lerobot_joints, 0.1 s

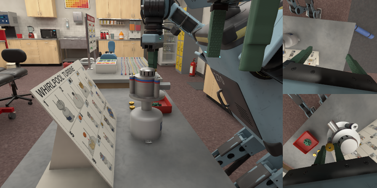R joints 158 13 -103 108 124 -77 105, 389 3 248, 0 1 -100, 32 95 1, 27. L joints 60 121 1 122 131 -100 28, 295 418 348, 0 0 -100, 0 100 0, 110. Torso joints 346. Base. Camera 408 682 375, 3 -95 -32, -100 -4 1
{"right_j1.pos": 158.0, "right_j2.pos": 13.3, "right_j3.pos": -103.3, "right_j4.pos": 107.5, "right_j5.pos": 123.8, "right_j6.pos": -76.6, "right_j7.pos": 104.9, "right_grip.pos": 24, "left_j1.pos": 59.6, "left_j2.pos": 120.8, "left_j3.pos": 1.2, "left_j4.pos": 121.8, "left_j5.pos": 130.6, "left_j6.pos": -100.2, "left_j7.pos": 28.0, "left_grip.pos": 100, "t1.pos": 345.6, "forward.pos": 0.0, "left.pos": 0.0, "turn_left.pos": 0.0}

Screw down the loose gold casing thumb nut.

{"right_j1.pos": 158.9, "right_j2.pos": 12.9, "right_j3.pos": -104.2, "right_j4.pos": 107.3, "right_j5.pos": 124.8, "right_j6.pos": -76.2, "right_j7.pos": 129.4, "right_grip.pos": 15, "left_j1.pos": 59.7, "left_j2.pos": 120.8, "left_j3.pos": 1.1, "left_j4.pos": 121.8, "left_j5.pos": 130.6, "left_j6.pos": -100.3, "left_j7.pos": 28.0, "left_grip.pos": 100, "t1.pos": 345.7, "forward.pos": -0.1, "left.pos": 0.1, "turn_left.pos": 0.0}
